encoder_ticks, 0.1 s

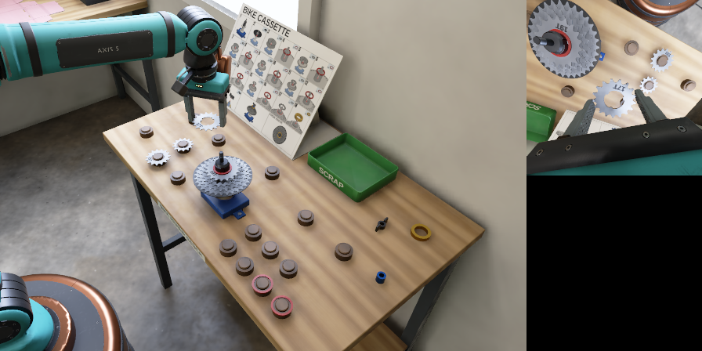R joints 15 0 97 0 82 -43, 643 -158 160, 1 0 -100, -46 89 0, 71. Base. Camera 97 -847 789, 54 49 -69, 68 -73 0
2223,2053,3154,2053,2979,1560,71,0,0,2048

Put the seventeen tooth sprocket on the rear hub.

2288,2042,3145,2048,3003,1515,61,0,0,2048
